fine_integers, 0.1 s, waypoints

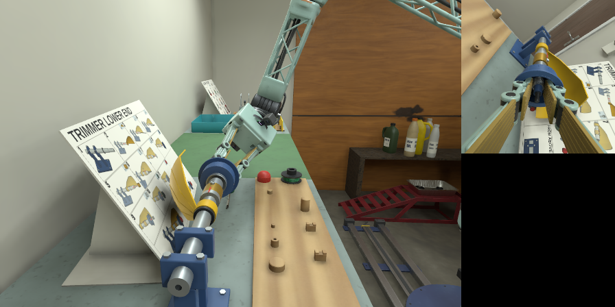R 911 295 117, 30 90 -31, 71 0 70, 26. Base. Camera 833 904 347, 9 -96 -28, -100 -9 -1
91113,29461,11741,-12005,-20317,-16819,2579,0,0,0

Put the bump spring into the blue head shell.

91177,29468,11707,-12011,-20286,-16850,2603,0,24,11
